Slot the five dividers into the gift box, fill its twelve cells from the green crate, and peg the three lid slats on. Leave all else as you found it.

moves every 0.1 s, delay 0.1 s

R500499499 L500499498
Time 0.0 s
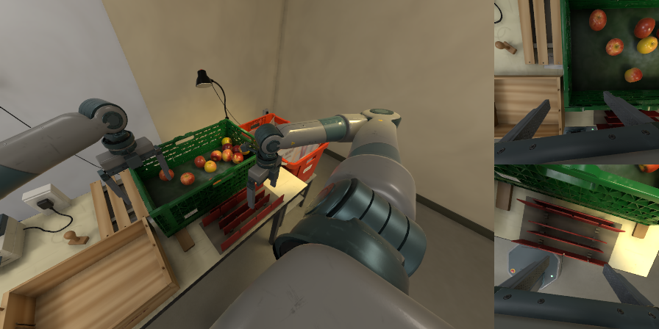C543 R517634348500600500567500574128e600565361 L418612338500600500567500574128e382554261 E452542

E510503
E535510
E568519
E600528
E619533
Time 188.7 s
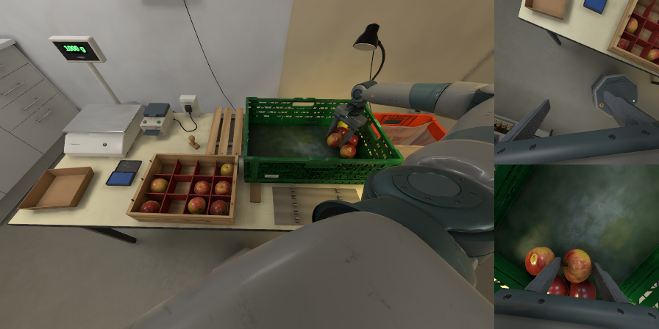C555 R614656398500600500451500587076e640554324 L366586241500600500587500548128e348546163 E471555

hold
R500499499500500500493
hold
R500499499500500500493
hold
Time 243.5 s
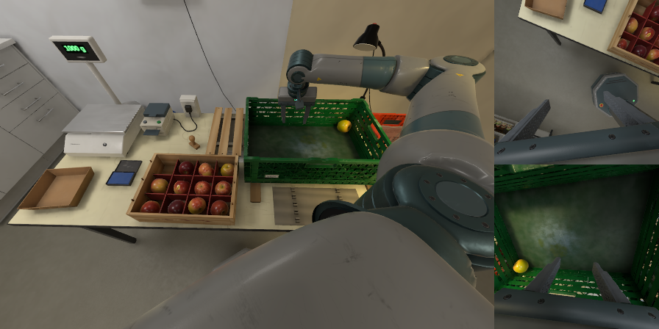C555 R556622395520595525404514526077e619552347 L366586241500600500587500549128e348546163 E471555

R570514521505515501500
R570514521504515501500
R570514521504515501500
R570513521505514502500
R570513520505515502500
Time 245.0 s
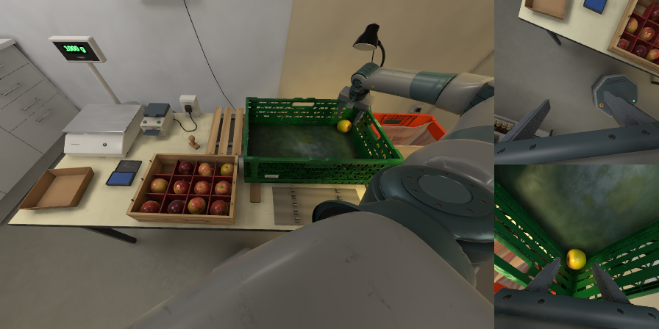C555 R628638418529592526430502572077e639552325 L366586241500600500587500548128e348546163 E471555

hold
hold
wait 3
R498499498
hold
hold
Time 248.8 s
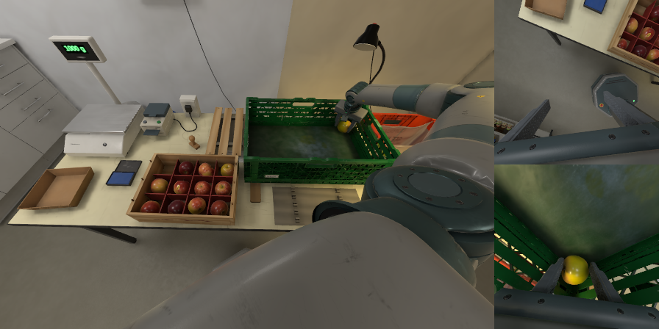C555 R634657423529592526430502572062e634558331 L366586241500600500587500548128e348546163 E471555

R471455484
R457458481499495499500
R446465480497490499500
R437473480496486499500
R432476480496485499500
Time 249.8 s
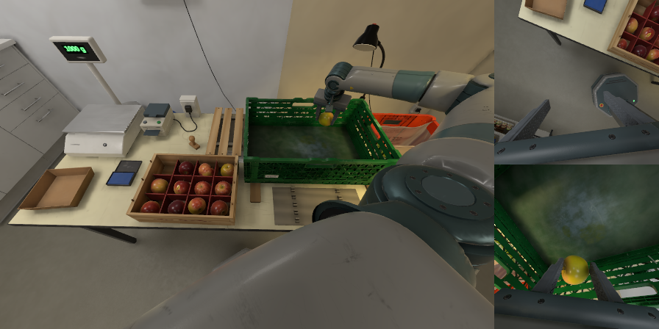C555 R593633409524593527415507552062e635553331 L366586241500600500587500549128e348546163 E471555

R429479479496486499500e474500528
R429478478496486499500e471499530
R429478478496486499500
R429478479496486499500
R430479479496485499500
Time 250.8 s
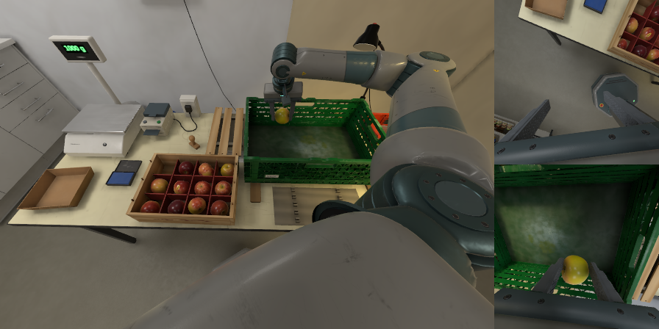C555 R536616393517595525402514513062e607552355 L366586241500600500587500548128e348546163 E471555

R431479478496486499500
R431483479496486500500
R431488478496486500500
R430493478496486501500e436497518
R429498478496486501500e435498515
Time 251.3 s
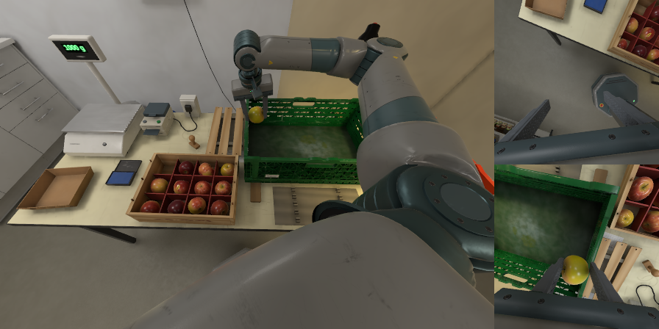C555 R507609384513596523401515493062e583549366 L366585241500600500587500548128e348546163 E471555

R429505478495486501500e436500512
R430511478494486501500
R430515478494486502500
R430516477494487502500
R430516477495487502500
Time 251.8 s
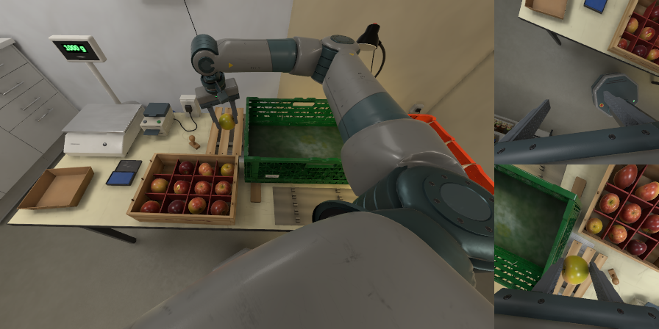C555 R478611376509598517405514473062e557550370 L366586241500600500587500549128e348546163 E471555

R430517477495486502500
R430517477495486502500
R430517478495486502500
R430516478495486503500
R430516478495486503500
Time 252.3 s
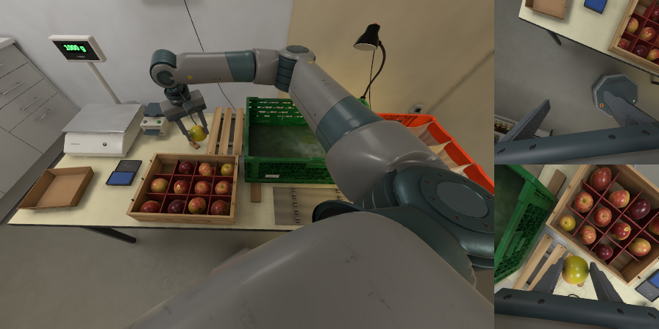C555 R450619367505599510412509454062e531555368 L366586241500600500587500549128e349546163 E471555

R430516478495487503500
R431516478495487502500
R435515479495487502500
R442514481496488502500
R459514487497491502500
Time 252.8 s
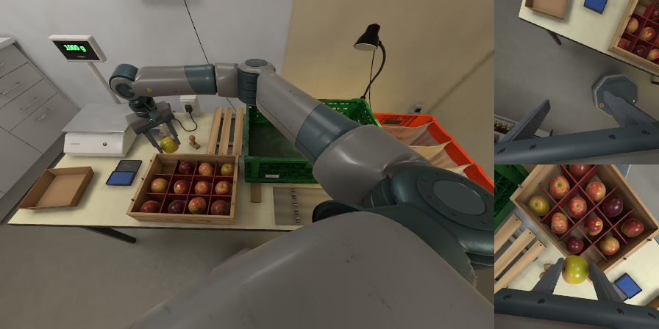C555 R421626358502600502422503438062e505560359 L366586241500600500587500549128e349546163 E471555

R475514492
R490510497
R497505499
hold
hold
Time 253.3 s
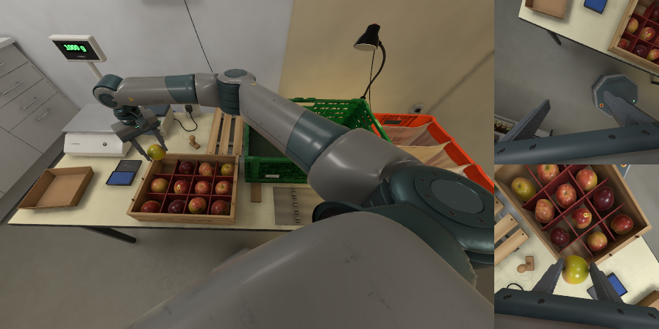C555 R410631354500600500427500432062e495562353 L367586241500600500587500548128e349546163 E471555

hold
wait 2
R503498500
R504498500
hold
hold
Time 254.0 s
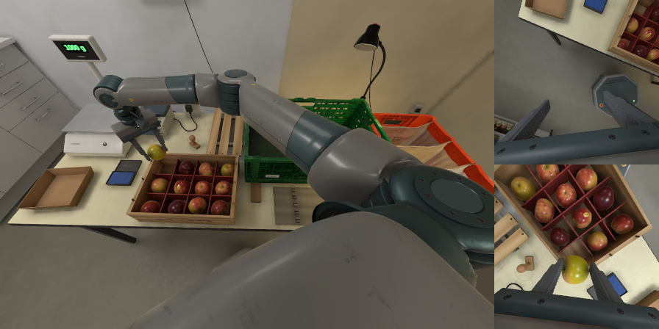C555 R410631354500600500427500432062e495563353 L367586241500600500587500549128e349546163 E471555

hold
hold
R501509500
R501520500
R502534499
R502541499
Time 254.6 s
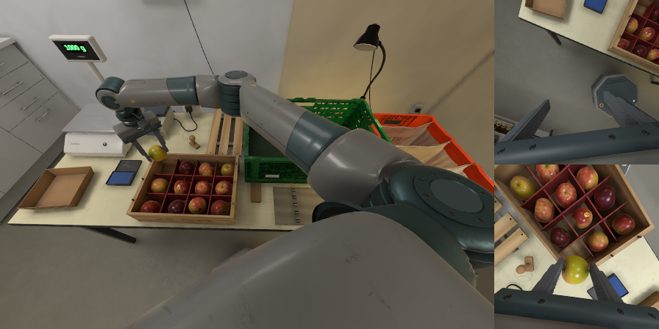C555 R410634354500600500427500432062e495564353 L367586241500600500587500548128e349546163 E471555

R502544499
R501542500
R501537499
R502532500
R501525500
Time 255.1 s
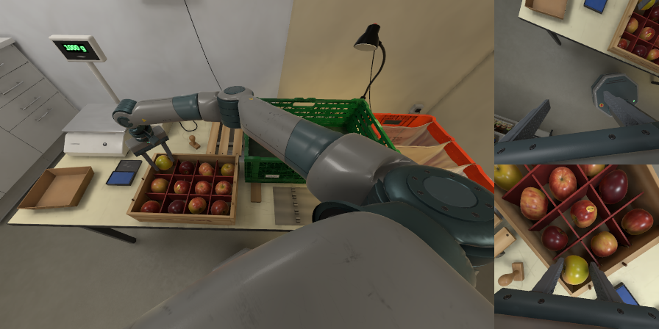C555 R410651354501600500427500432062e495573350 L367586241500600500587500548128e349546163 E471555

R502519500500500501510
R501511500500500501505
R502505499
hold
hold
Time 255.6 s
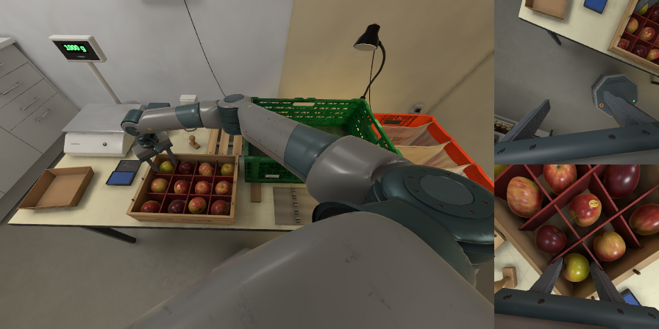C555 R410659354500600500427500432067e494578349 L367586241500600500587500548128e349546163 E471555

R501499499
hold
hold
hold
hold
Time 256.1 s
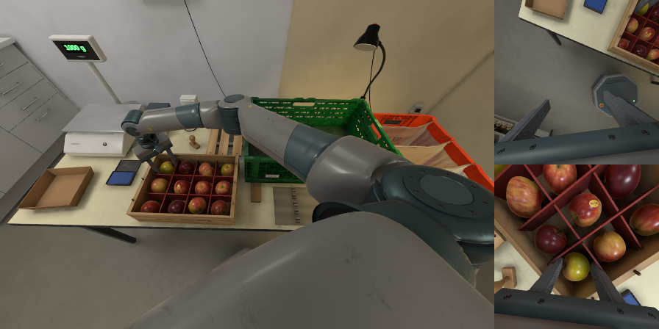C555 R410659354500600500427500432067e495578349 L367586241500600500587500548128e349546163 E471555

R501487500
R501473500
R501454500
R502444500500499500500
R505449503500495500500
R509462509500489500493
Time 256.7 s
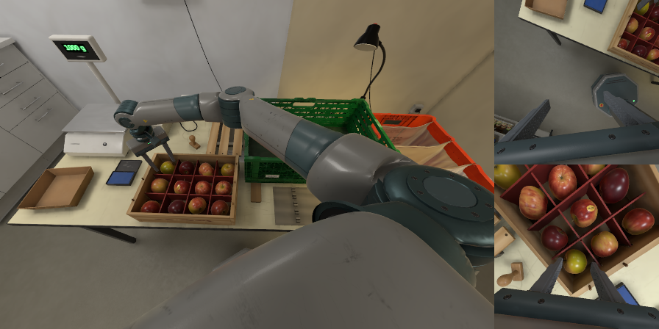C555 R410647354500600500427500432067e495571351 L367586241500600500587500548128e349546163 E471555

R514478515500483499500
R516489518500478500494
R517495520500476500500
R518499520500476500500
R518499520500475500500
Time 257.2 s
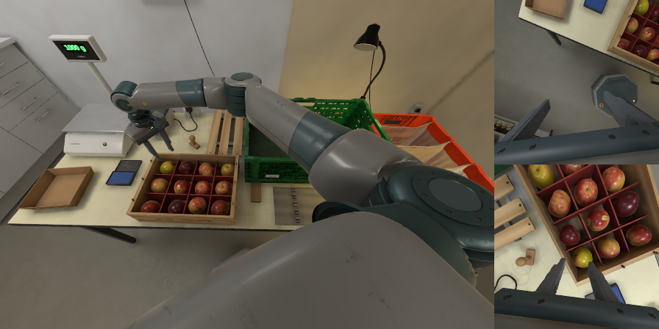C555 R414638360500600500445500417054e500565355 L367586241500600500587500548128e349546163 E471555

R518499520500475500500
R518499521500475500500
R518499521500475500500
R518499521500476500500
R517499520500476500500
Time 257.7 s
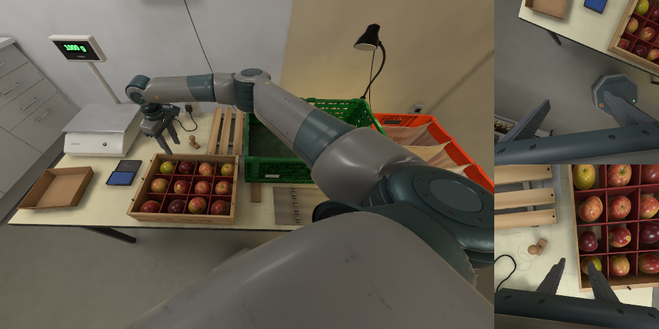C555 R421638368500600500477500403054e506564359 L366586241500600500587500548128e349546163 E471555

R518499520500476500500
R518499520500475500500
R518499521500475500500
R518499521500475500500
R517499521500475500500
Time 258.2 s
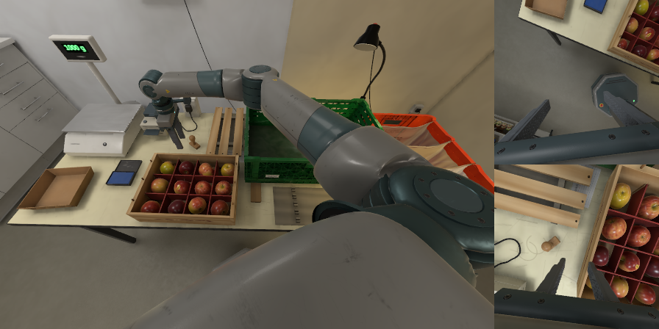C555 R428638377500600500512500401054e512564361 L366586241500600500587500548128e349546163 E471555

R518500520500475500500
R518502521500475500500
R518503520500475500500
R518503521500475500500
R518503520500475500500
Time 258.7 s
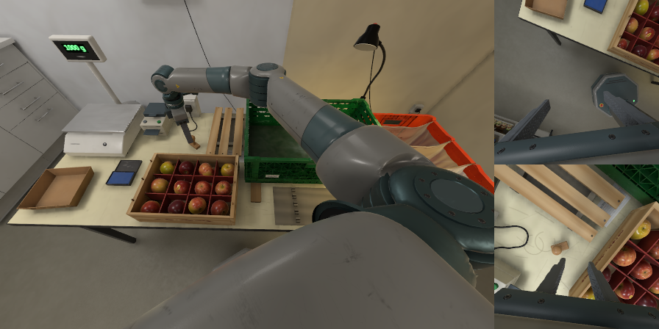C555 R434638386500600499546500411054e516563363 L366586241500600500587500548128e349546163 E471555

R518504520501476500500
R517504520501476500500
R518504521500475500500
R518503521500475500500
R518504521500475500500
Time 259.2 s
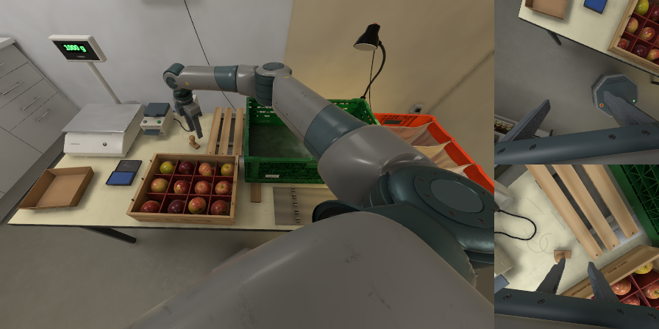C555 R441640394500600500573500432054e521563365 L366586241500600500587500548128e349546163 E471555

R518504520500475500500
R518504520500475500500
R518503520500475500500
R518503521500476500500
R517503520500476501500
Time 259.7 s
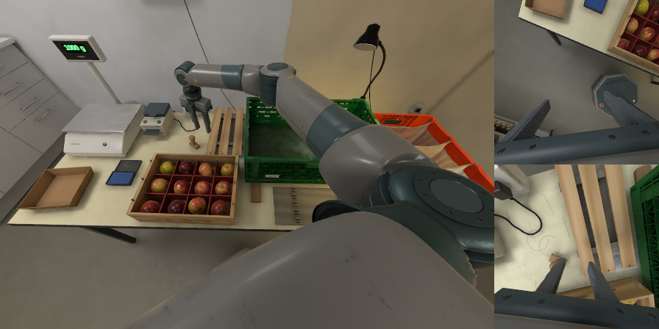C555 R448642403500600499593499462054e524564365 L366586241500600500587500548128e349546163 E471555

R517503519501477501500
R515503517501479500500
R513502514501484500500
R509501509500488500500
R506500505
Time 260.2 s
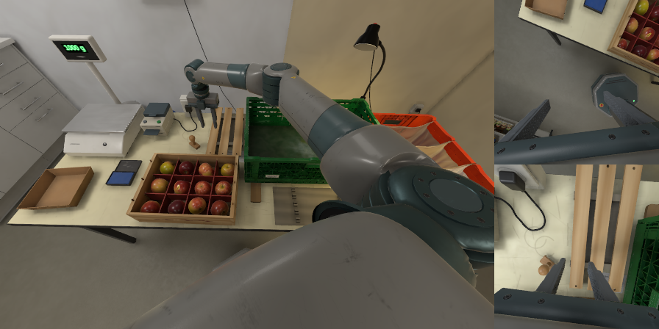C555 R454644410500600500600500492054e526564366 L366586241500600500587500549128e349546163 E471555

hold
hold
hold
hold
R501510499
R501522499
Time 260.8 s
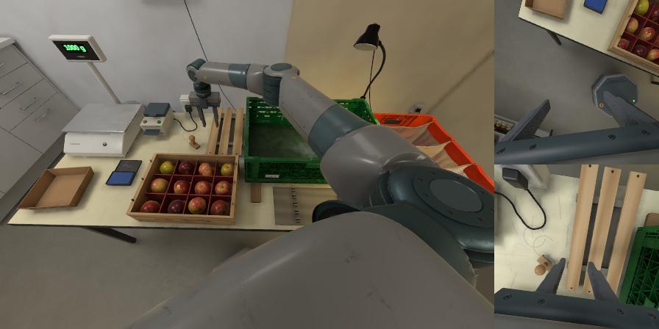C555 R455644412500600500600500498054e526564366 L366586241500600500587500549128e349546163 E471555

R501536499
R501543500
R501541500
R501535499
R502526499
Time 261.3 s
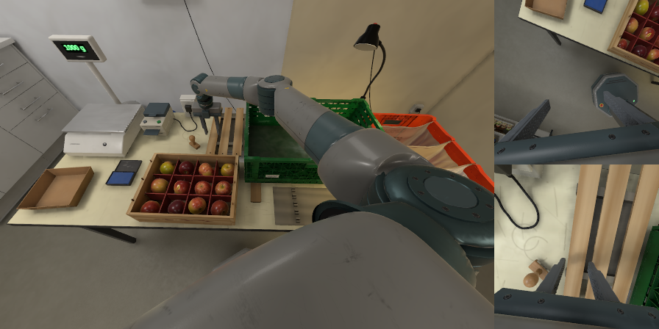C555 R455659412500600499600500498054e523572364 L366586241500600500587500548128e349546163 E471555

R502519499
R502511499
hold
hold
R501500500501500500460
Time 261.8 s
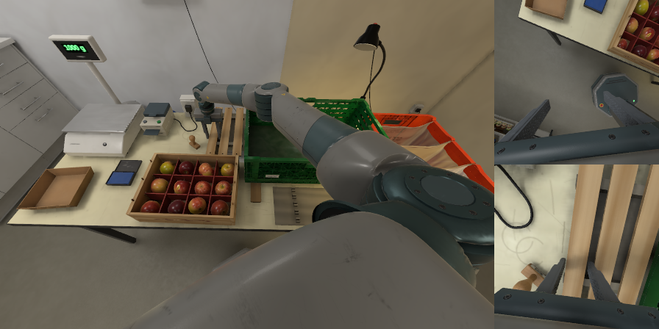C555 R455665412500600500600500498054e521576362 L366586241500600500587500548128e349546163 E471555

R501499500500500500460
R501499499500500500490
R501499499500500500490
R501499499500500500490
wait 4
R502487500
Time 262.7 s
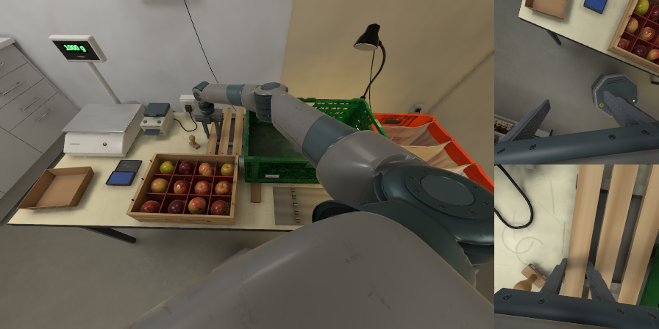C555 R455665412500600500600500498045e521576362 L366586241500600500587500548128e349546163 E471555

R502473500
R501457501
R500448499500501500500
R497449494500505500500
R495455487500510500500
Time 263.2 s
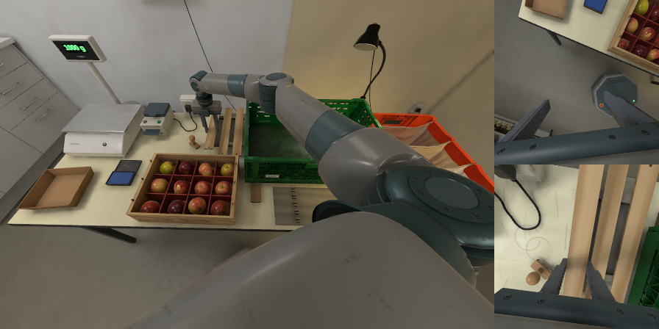C555 R455653412500600500600500497045e524570364 L366586241500600500587500548128e349546163 E471555

R491464479500516500500
R488469474500521500500
R487473469499524500500
R486473468499525500500
R485474467500525500500
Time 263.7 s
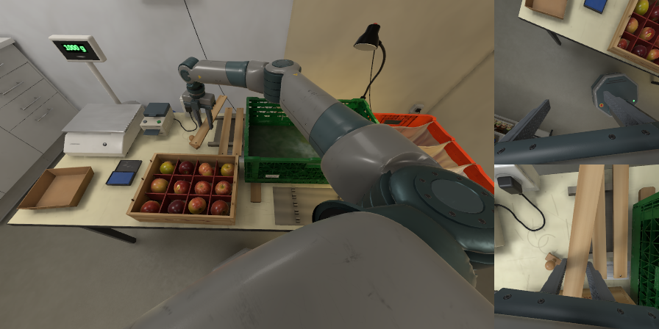C555 R450639403500600500596500472045e527562366 L366586241500600500587500549128e349546163 E471555

R485474466500525500500
R484474466500525500500
R485474466500526500500
R485474466499526501500
R485474467500526501500
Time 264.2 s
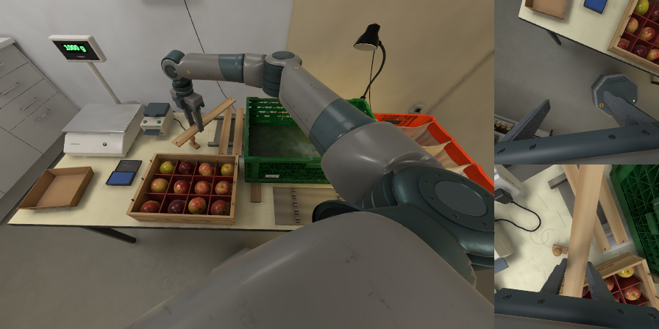C555 R443629390500600500580500440045e526557367 L366586241500600500587500549128e349546163 E471555

R485473467499525500500
R485475466500525500500
R485480466500525500500
R485485466500526500500
R485491467500526500500
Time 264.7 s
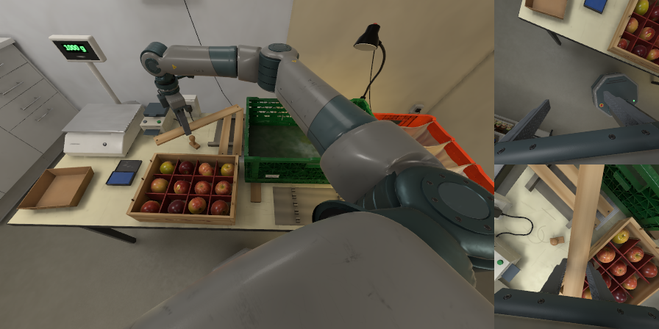C555 R437619376500600500553500415045e522553366 L366586241500600500587500548128e349546163 E471555

R485495467499526500500
R484498466500525500500
R485502467500525500500
R486518469500523500500
R488535473500521500500
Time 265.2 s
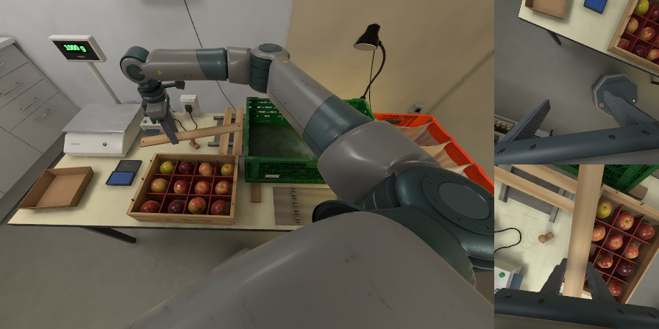C555 R430618363500600500520500402045e516552364 L366586241500600500587500548128e349546163 E471555

R490549477500518500500
R492553481500515501500
R496545487500510501500
R498533492
R500518496
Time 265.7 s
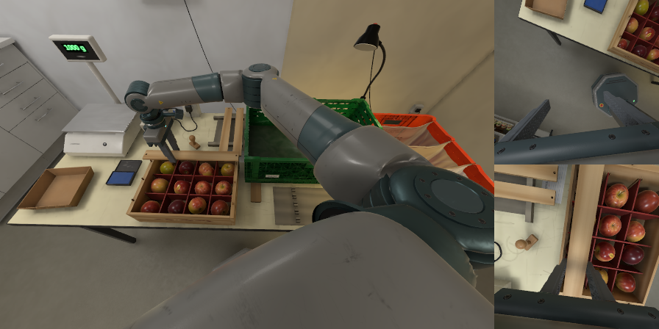C555 R426637355500600500497500400045e511563361 L366586241500600500587500548128e349546163 E471555

hold
hold
hold
hold
R501504500500500499500
R501509500
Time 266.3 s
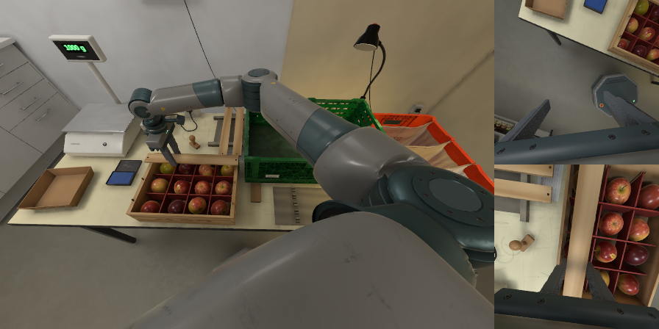C555 R426640354500600500497500400045e511566361 L366586241500600500587500548128e349546163 E471555

R501512500
R501512500
R501512500
R501512499
hold
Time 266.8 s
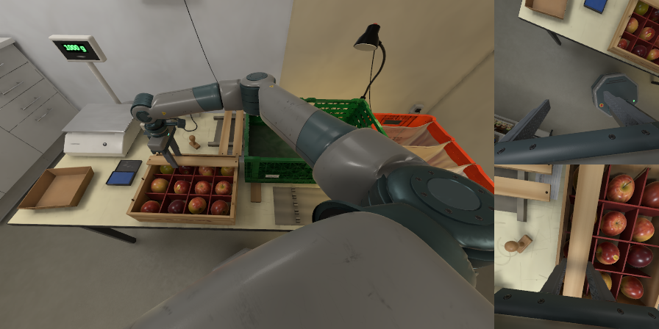C555 R426645355501600500496500400045e510568360 L366586241500600500587500549128e349546163 E471555

R501504499
hold
hold
R502503499500500500510
hold
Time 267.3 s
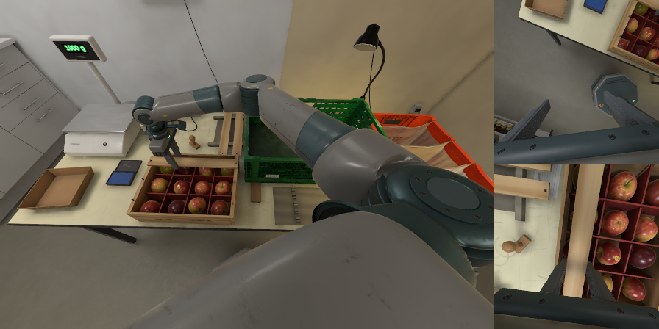C555 R425647355500600500496500400047e510569360 L366586241500600500587500549128e349546163 E471555

hold
hold
hold
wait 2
R501486500
R502474501
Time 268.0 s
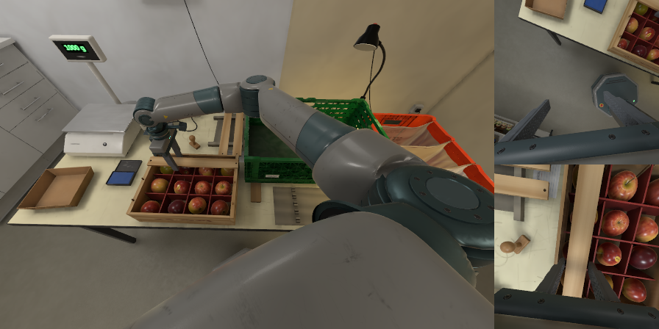C555 R426647354501600500496500400055e510570360 L366586241500600500587500548128e349546163 E471555

R506468506500495500500
R512471513500489500500
R519480521500483500500
R523489527500478500500
R526496530500476500500
